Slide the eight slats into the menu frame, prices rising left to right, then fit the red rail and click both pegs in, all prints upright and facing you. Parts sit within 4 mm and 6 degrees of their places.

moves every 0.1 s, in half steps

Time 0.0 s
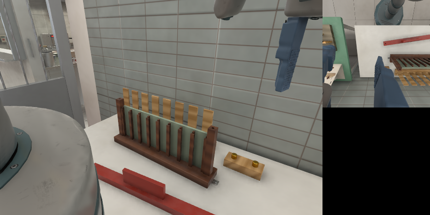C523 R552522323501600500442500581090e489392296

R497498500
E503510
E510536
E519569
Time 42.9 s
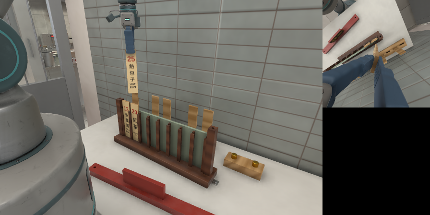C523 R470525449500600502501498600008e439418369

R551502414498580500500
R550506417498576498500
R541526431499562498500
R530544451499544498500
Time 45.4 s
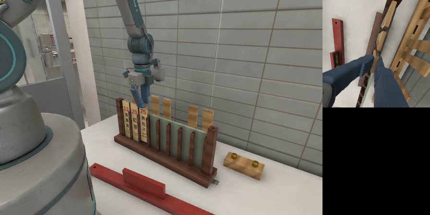C523 R482579430501600501560499580008e456433385

R499534496
R499512496
hold
hold
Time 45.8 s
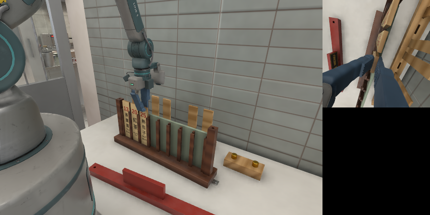C523 R482581430501600501560498580008e457436387

R499506496498500501517
hold
hold
hold
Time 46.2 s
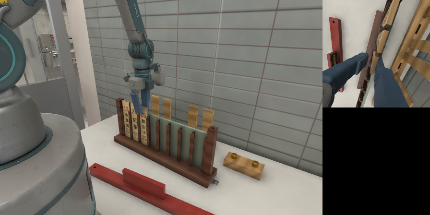C523 R482582430501600501561499580025e458436388

hold
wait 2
R500494500
R502492503
R502482503
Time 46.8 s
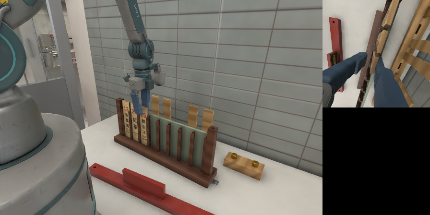C523 R482582431501600501561499580025e458436388

R502468499
R505444496502496499500
R512428499502486499500
R529440498500460500500
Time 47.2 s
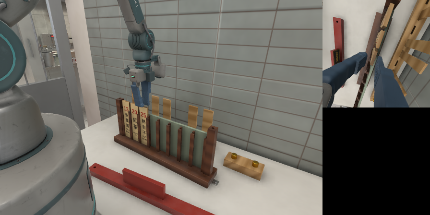C523 R483574431501600501559498581025e455430382

R547466497498438501500
R558486497498426501500
R559492497500424500500
R557492496500424500500
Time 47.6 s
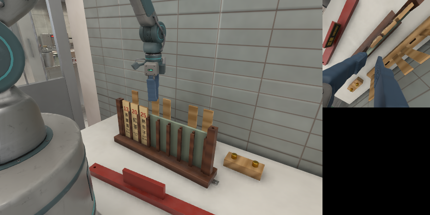C523 R493567431501600501518499598025e460431380

R556494496500424500500
R556498498500424500500
R555504497500424500500
R556506497500424500500
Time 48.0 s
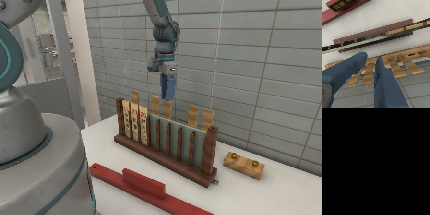C523 R505567431500600501463499593025e466434380

R555508496500424500500
R557508495500424500500
R556510497501424499500
R556512498502424499500
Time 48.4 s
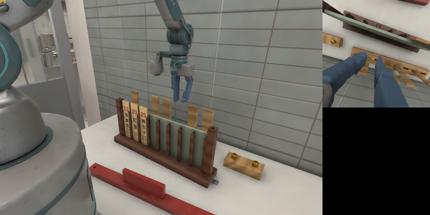C523 R519569431500600501415499553025e473439380

R554512496500424500500
R556512497500424500500
R556512498501424498500
R556512498502424498500
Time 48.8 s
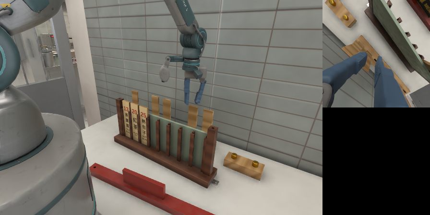C523 R531573431499600501400499500025e480446381

R556510498500424498500
R555510495500424500500
R553510496502424501500
R552510497503430499500
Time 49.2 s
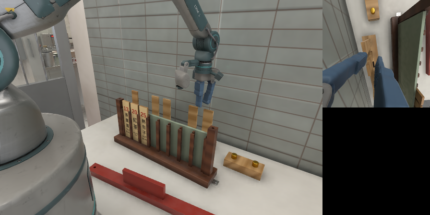C523 R541575430499600500412499453025e487453381

R544508497501440498500
R530506498500458497500
R517502500500474497500
R507500499502488499500
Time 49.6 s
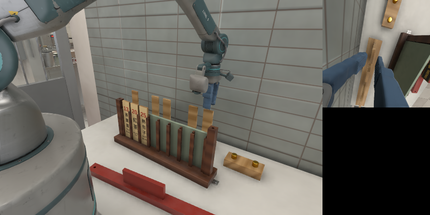C523 R550577430499600500437500422025e490458381

R503498497500494500500
hold
hold
R497496500
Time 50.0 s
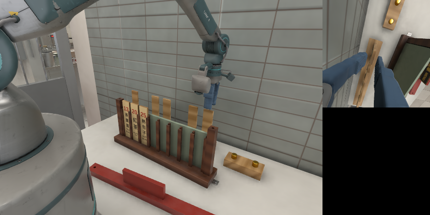C523 R550577430499600500439500420025e491458381

hold
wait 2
R497498500
hold
R497498500
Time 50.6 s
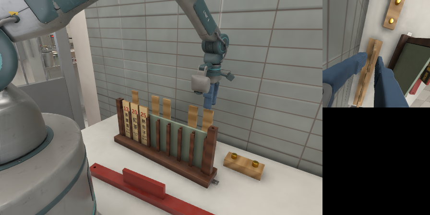C523 R550577430499600500439500421025e491458381

hold
hold
R500506500
R501516502502500499500
R501530502
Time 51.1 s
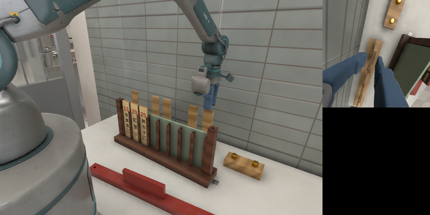C523 R550579431500600501439500421025e491459381

R500540500
R501536502
R502522503499500498475
R500508503
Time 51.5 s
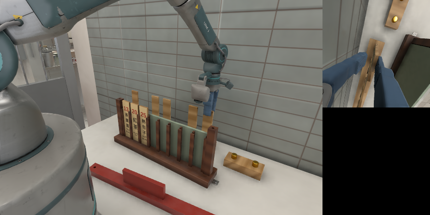C523 R551586432500600500439500421025e493464383

R498500501
hold
hold
hold
R499496498
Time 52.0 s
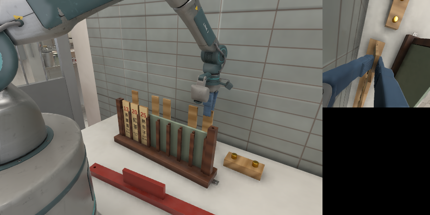C523 R551587432500600500439500421008e493465383

R499484498
R498468497
R495442496502508499500
R489422496500518500500
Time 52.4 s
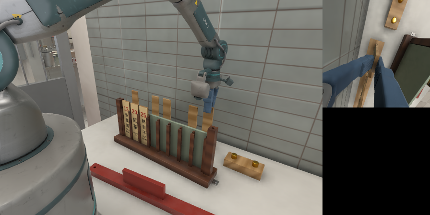C523 R551581432501600500438501422008e491461382

R474422493500542500500
R458438489498564501500
R450448488499574501500
R449452488500576503500
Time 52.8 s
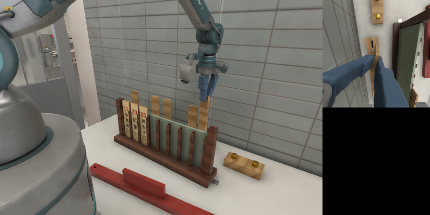C523 R544567430501600500412501453008e484449379

R450452487501578503500
R452452487499578502500
R451452488500578500500
R453454487500578500500
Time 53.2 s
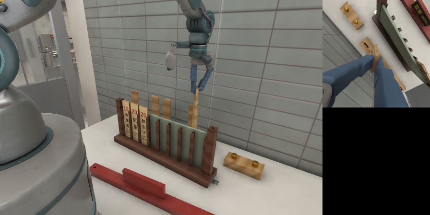C523 R533558428500600501400500508008e477438375

R451452488500578502500
R452452486500576502500
R452452486500576500500
R452452488498578501500
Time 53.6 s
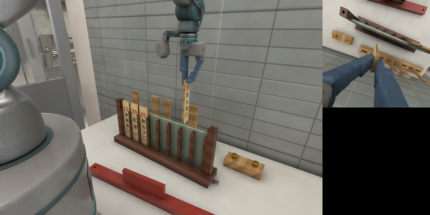C523 R523549425501600501420500560008e468429370

R452452489500578503500
R452454486501578501500
R451454486500578500500
R450454487500578500500
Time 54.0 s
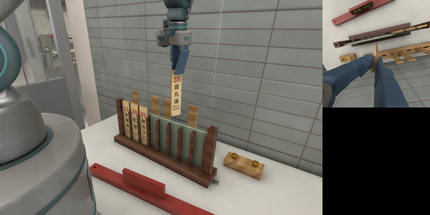C523 R513539423500600501466499594008e460422365

R450456491500578500500
R449460491500578500500
R444470495500576502500
R444480497500576502500
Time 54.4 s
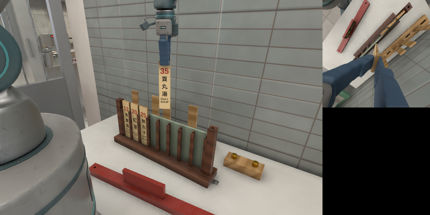C523 R504532422501600501515499599008e451416360

R445500500500570500500
R449516502500558500500
R468524503500536500500
R488522500
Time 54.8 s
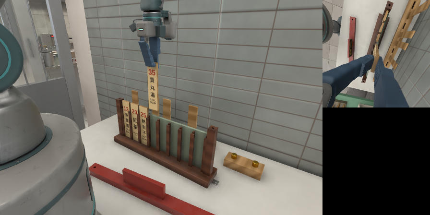C523 R493534422501600501559498580008e447415359

R498516497
R499506496
R499500496500502500500
hold
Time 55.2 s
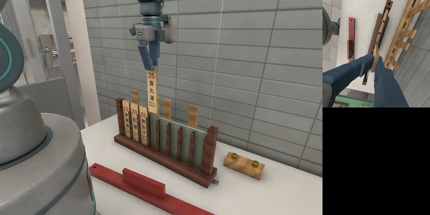C523 R493537422501600501560499580008e448415360

hold
hold
hold
R499506496
R499516496
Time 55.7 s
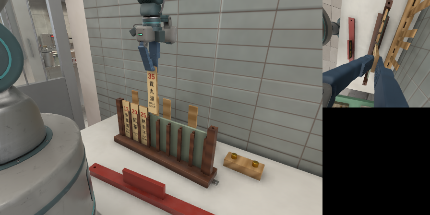C523 R493537422501600501561499579008e448416361

R500526497
R500532497
R499542496
R499552496502500499500
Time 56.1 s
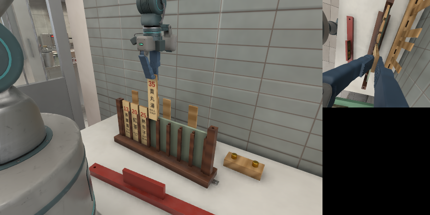C523 R493546422501600501561499579008e451418364

R500570497
R500588497
R500598497
R498598497503500500500
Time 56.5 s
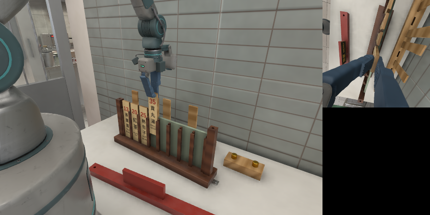C523 R493565422501600501561499579008e457425373

R498590497
R498580497
R498558497
R498534497
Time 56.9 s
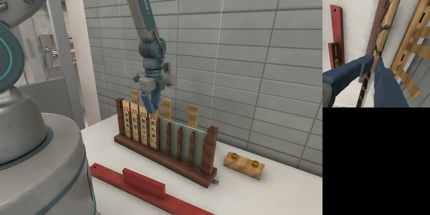C523 R493581422501600502561498579008e464434382

R499512496
hold
hold
R498504497500500500517
hold
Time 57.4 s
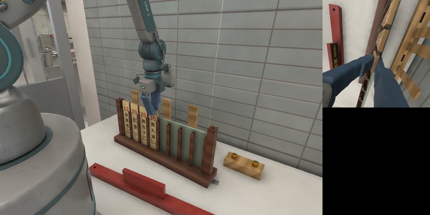C523 R493581422501600502561498579008e464435382

hold
hold
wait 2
R500496497
R502494499
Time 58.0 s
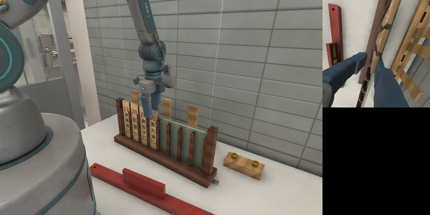C523 R493582422501600502561498579025e465436383

R503486500
R501476502
R501458502500496500500
R501434502500490500500
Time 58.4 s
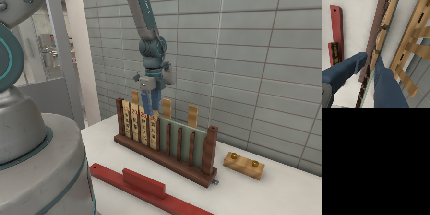C523 R494578423501600502560498580025e463433381

R503432510500474500500
R506452523500448500500
R510478531498430501500
R513490536498424501500
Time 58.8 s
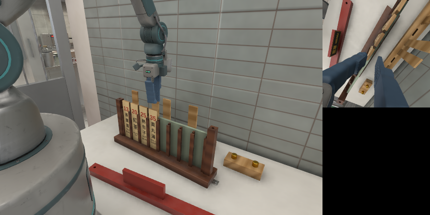C523 R495568427501600502531498595025e460430378

R511494534500424500500
R510494533500424500500
R509496532500424500500
R508500533500424500500
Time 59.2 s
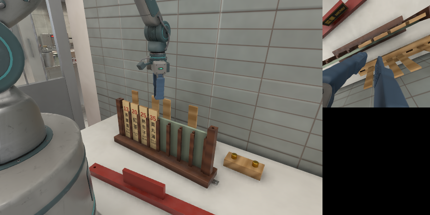C523 R497567435500600501475499597025e461433382

R508504533502424500500
R511508532502424501500
R511510532500426500500
R511510531500426500500
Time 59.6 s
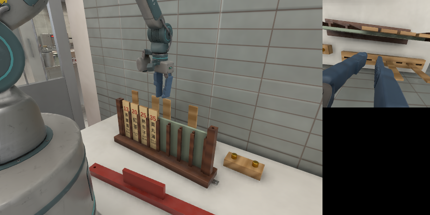C523 R499569442500600500428499569025e463437386

R509510533501424499500
R510510530502424499500
R510510531500424500500
R509512531500424500500
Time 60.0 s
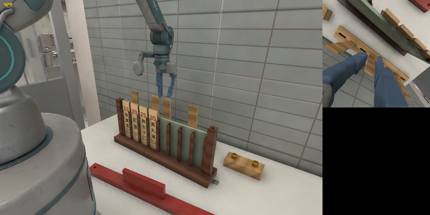C523 R502571450500600500402500521025e464443391

R509512533502424500500
R510510531502424500500
R510510531502424500500
R510510531500424500500
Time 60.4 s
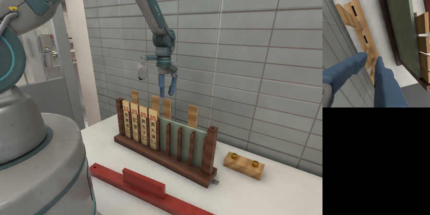C523 R504574457500600500406500465025e466449395

R510510531500428500500
R510508528501434498500
R508508520503448500500
R505502513503466500500
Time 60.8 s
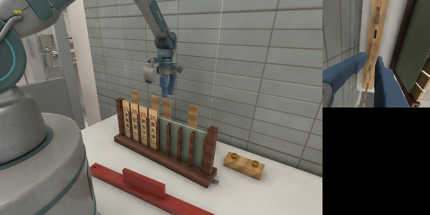C523 R506577463500600500432500426025e467454399

R501500504500482500500
hold
R499498498502498499500
hold
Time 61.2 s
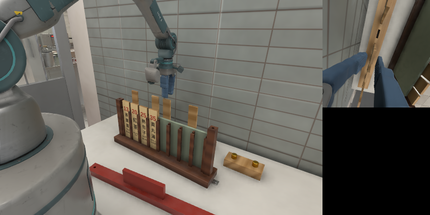C523 R506577464500600500439500421025e467455399

hold
R499496498500500500500
hold
hold
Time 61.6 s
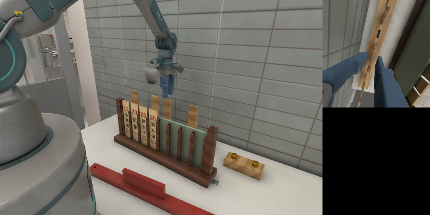C523 R506577464500600501439501421025e467455399

R502506499
R502516499
R502530499498500501500
R500538500
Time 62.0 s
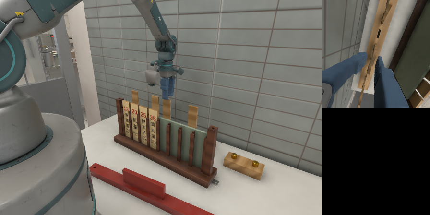C523 R506581465500600500439500421025e468458401

R502534503
R502522503502500499475
R503508500
hold
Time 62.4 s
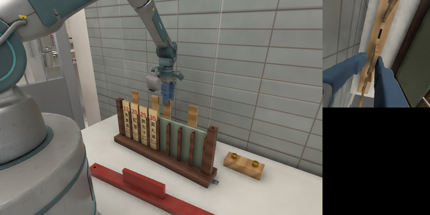C523 R507587466500600500439500421017e469462402

hold
hold
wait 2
R500484497
R500468497
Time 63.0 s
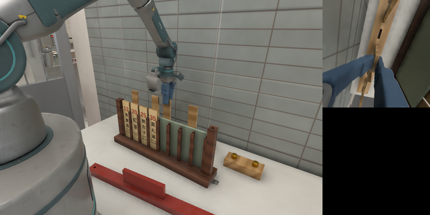C523 R507586466500600500439500421008e469462402

R500440493500508500500
R499420488500518500500
R497420474500542500500
R496434461500564500500
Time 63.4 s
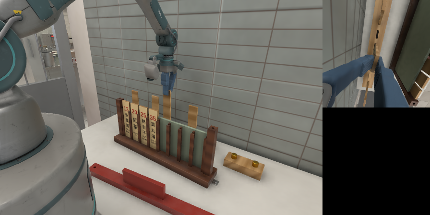C523 R507572463500600500428500431008e466452397

R498444453499576501500
R497446453499578502500
R497448453499578502500
R495448454500578500500
